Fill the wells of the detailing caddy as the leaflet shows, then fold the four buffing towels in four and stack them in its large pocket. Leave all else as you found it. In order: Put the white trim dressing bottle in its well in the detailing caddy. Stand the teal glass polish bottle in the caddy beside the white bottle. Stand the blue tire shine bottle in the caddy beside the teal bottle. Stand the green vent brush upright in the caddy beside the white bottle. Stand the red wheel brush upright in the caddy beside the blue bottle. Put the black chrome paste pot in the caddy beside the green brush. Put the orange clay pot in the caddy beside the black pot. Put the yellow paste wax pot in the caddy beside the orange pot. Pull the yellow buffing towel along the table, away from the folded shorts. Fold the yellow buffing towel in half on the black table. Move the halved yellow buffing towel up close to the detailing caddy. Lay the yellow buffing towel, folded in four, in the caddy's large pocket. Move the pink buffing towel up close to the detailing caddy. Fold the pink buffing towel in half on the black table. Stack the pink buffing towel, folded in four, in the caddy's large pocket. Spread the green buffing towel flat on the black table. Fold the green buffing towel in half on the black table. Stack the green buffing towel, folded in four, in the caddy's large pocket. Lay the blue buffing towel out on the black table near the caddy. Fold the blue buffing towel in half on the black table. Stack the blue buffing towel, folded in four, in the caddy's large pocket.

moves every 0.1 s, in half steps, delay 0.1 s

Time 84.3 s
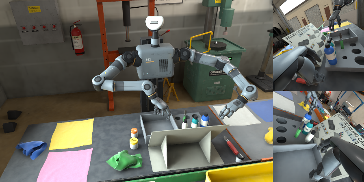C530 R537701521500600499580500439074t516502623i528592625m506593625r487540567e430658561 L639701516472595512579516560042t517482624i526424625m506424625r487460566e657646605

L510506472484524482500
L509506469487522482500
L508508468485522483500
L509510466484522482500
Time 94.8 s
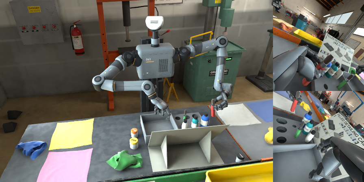C530 R537700522500600499580500439074t516502623i528592625m506593625r487540567e430658561 L629699542413535466466504594017t516468624i525435624m506435625r486458556e658614631

L460504509496472515500
L455504505496472515500
L449504503496472515500
L440504495496476515500
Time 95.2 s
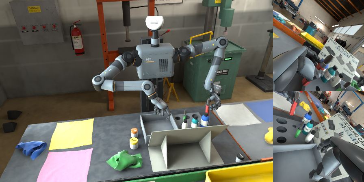C530 R537700522500600499580500439074t516502623i528592625m506593625r487540567e430658561 L620700543419524447446503584017t516468624i525435624m506435625r486458556e658615631

L434504486497480510500
L435504476499488507500e505528445
L443504472500496503500
L458512476
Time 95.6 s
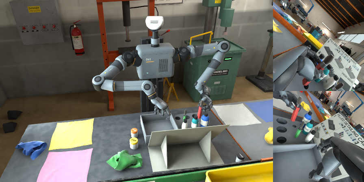C530 R537701522500600499580500439074t516502623i528592625m506593625r487540567e430658561 L607701539425517437436500577017t516468624i525435624m506435625r486458556e660620622

L476520486
L489518494
L498512499
L502506501
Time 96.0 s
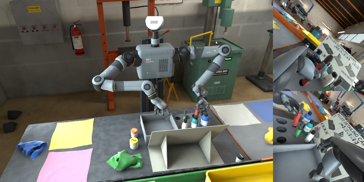C530 R537700521500600499580500439074t516502623i528592625m506593625r487540567e430658561 L602704536425517437436500577017t516468624i525435624m506435625r486458556e660625614

L500502500
hold
hold
L500502500
L501504498498500499500
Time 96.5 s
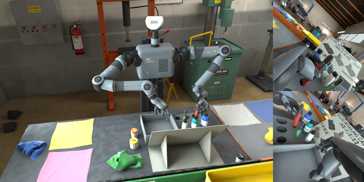C530 R537701521500600499580500439074t516502623i528592625m506593625r487540567e430658561 L602705536425517437436500577017t516468624i525435624m506435625r486458556e660625614

L501506498498500496500
L501508498498500496500t503480493m500512495r500499500
L501506498
L501504498498500499500
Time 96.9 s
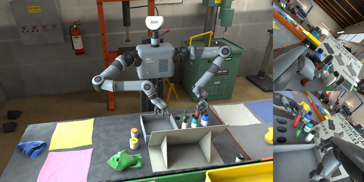C530 R537701521500600499580500439074t516502623i528592625m506593625r487540567e430658561 L602707536425518437436502577017t517468624i525435624m506435625r486457556e660626612

hold
hold
hold
L502502501498500499500
hold
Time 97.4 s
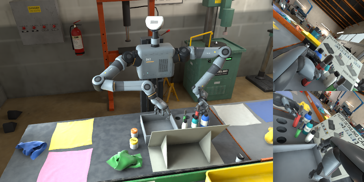C530 R537700521500600499580500439074t516502623i528592625m506593625r487540567e430658561 L602707535425518436436503577017t517468624i525435624m506436625r486457556e660627612

L502506501498500499500
L500508500
L500508500
L500510500
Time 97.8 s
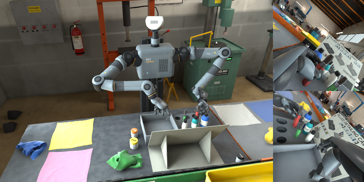C530 R537700522500600499580500439074t516502623i528592625m506593625r487540567e430658561 L602708535425518436436505577016t517468624i525435624m506436624r486457556e660628611

L502510501
L502512501
hold
hold
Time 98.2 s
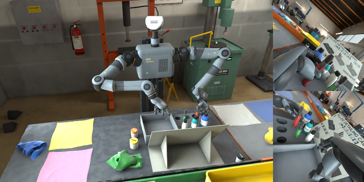C530 R537700522500600499580500439074t516502623i528592625m506593625r487540567e430658561 L602708535425517436436505577016t518468624i525435624m506436624r486457556e660629610

Lt500480493
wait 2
L503508502
L503506502
L503504502
L502500501
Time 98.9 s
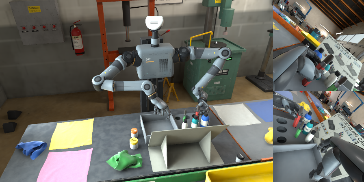C530 R537700522500600499580500439074t516502623i528592625m506593625r487540567e430658561 L602708535425518436436505577016t518468624i525435624m506436624r486457556e660629610

L502498501
hold
hold
L500498500
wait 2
